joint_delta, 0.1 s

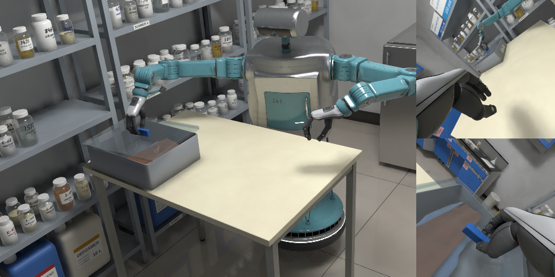R joints 118 79 -88 90 77 -70 28, 577 -515 152, 1 2 -100, 97 -26 0, 10, tips 15 33 123, 20 58 125, 4 59 125. L joints 106 62 -83 104 127 -53 -44, 533 175 142, 8 -30 -95, -24 92 -31, 22, tips 15 -28 125, 21 -65 125, 4 -66 125. Torso joints 163. Base. Camera 2120 431 953, -83 -35 -44, -33 94 -12

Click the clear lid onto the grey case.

R501499501503493495513490t503525490i499482492m500492496 L500501500501500500500499t500500500i500500500m500500500
